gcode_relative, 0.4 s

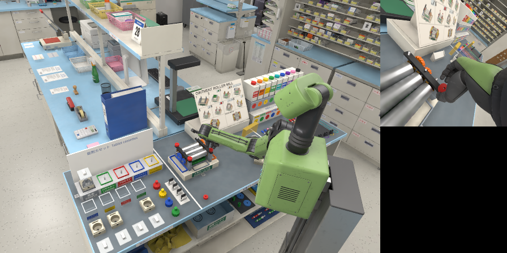R 412 -532 139, 0 0 -100, -35 -94 0, 36, tips 15 21 124, 24 72 125, 6 72 125, -10 40 66. Base. Camera 185 725 1209, 23 -78 -58, -95 -31 5

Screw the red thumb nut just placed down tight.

G91 G1 X-9.0 Y-28.6 Z-0.1 A-1.5 B2.3 C-0.4 S36.1
